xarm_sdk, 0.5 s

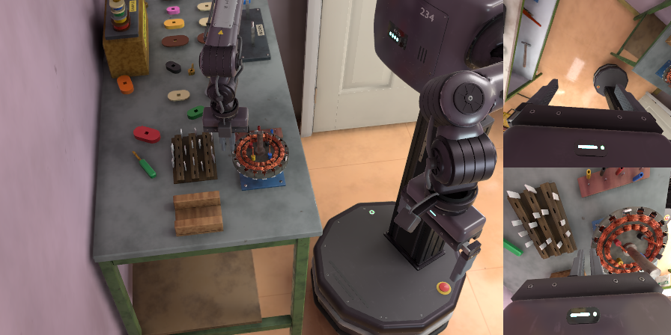R 464 -243 104, 0 0 -100, -83 56 0, 10. L 460 408 467, 0 0 -100, 0 -100 0, 110. Base. Camera 952 705 1269, -33 -56 -76, -85 53 -3
right.set_servo_cartesian([464.4, -243.1, 104.3, 179.7, 0.0, -124.4])
right.set_gripper_position(80)
left.set_servo_cartesian([460.3, 407.8, 467.5, 179.9, 0.2, 0.0])
left.set_gripper_position(850)
base.move(0.0, 0.0, 0.0)

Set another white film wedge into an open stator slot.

right.set_servo_cartesian([484.0, -281.5, 96.5, 180.0, 0.0, -107.4])
left.set_servo_cartesian([459.3, 407.7, 468.2, 179.8, 0.2, 0.0])
base.move(0.0, -0.1, 0.0)
